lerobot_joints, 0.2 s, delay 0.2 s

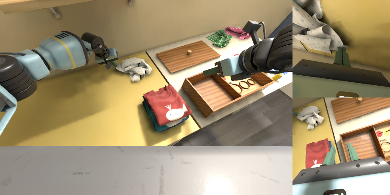R joints 136 68 -104 132 -109 63 50, 493 -248 217, 54 20 -82, 34 -94 0, 38. L joints 109 24 -95 55 -93 53 -140, 727 193 43, 37 -20 -91, -11 96 -25, 1. Torso joints 387. Base. Head 0 58. Camera 190 0 515, 53 0 -85, 0 -100 0
{"right_j1.pos": 136.5, "right_j2.pos": 67.6, "right_j3.pos": -104.1, "right_j4.pos": 131.7, "right_j5.pos": -109.1, "right_j6.pos": 63.1, "right_j7.pos": 50.3, "right_grip.pos": 35, "left_j1.pos": 108.7, "left_j2.pos": 24.3, "left_j3.pos": -95.5, "left_j4.pos": 54.6, "left_j5.pos": -93.3, "left_j6.pos": 52.6, "left_j7.pos": -139.5, "left_grip.pos": 1, "t1.pos": 387.0, "forward.pos": 0.0, "left.pos": 0.0, "turn_left.pos": 0.0, "pan.pos": 0.0, "tilt.pos": 58.0}

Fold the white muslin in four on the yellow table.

{"right_j1.pos": 136.5, "right_j2.pos": 67.6, "right_j3.pos": -104.1, "right_j4.pos": 131.7, "right_j5.pos": -109.1, "right_j6.pos": 63.1, "right_j7.pos": 50.3, "right_grip.pos": 35, "left_j1.pos": 109.8, "left_j2.pos": 36.8, "left_j3.pos": -96.4, "left_j4.pos": 73.1, "left_j5.pos": -98.2, "left_j6.pos": 49.6, "left_j7.pos": -126.9, "left_grip.pos": 0, "t1.pos": 387.0, "forward.pos": -0.1, "left.pos": -0.3, "turn_left.pos": 0.0, "pan.pos": 0.0, "tilt.pos": 58.0}
